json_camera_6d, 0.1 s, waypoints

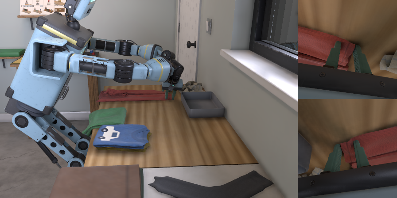R 120 -10 1657, -8 74 67, -100 -5 -7, 27. L 108 -57 1777, -5 100 -1, 100 6 8, 27. Base. Camera 602, 0 -93 -36
{"right": {"position": [0.120, -0.010, 1.657], "rotation": [0.021, 0.674, -0.739, -0.996, -0.049, -0.073], "gripper": 0.027}, "left": {"position": [0.108, -0.057, 1.777], "rotation": [-0.077, 0.005, 0.997, 0.996, 0.055, 0.076], "gripper": 0.027}, "base": [0.000, 0.000, 0.000]}

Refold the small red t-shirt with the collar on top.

{"right": {"position": [0.117, -0.008, 1.658], "rotation": [0.028, 0.674, -0.738, -0.996, -0.046, -0.080], "gripper": 0.022}, "left": {"position": [0.105, -0.054, 1.777], "rotation": [-0.071, 0.006, 0.997, 0.996, 0.061, 0.071], "gripper": 0.021}, "base": [0.000, 0.000, -0.001]}
